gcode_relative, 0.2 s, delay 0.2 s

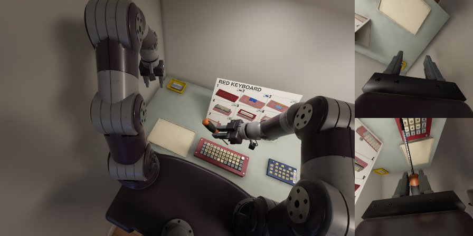R 363 -6 1072, -1 70 -72, -100 0 1, 26. L 431 340 1174, 0 -1 -100, -37 93 0, 56. Base. Head 24 60. Camera 8 37 1751, 45 20 -87, 41 -91 0

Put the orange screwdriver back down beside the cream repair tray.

T1 G91 G1 X-0.5 Y-0.8 Z0.1 A0.1 B-0.1 C0.0 S0.0
T2 G91 G1 X-0.3 Y-0.8 Z0.3
M100 (base) -0.2 -0.5 0.0
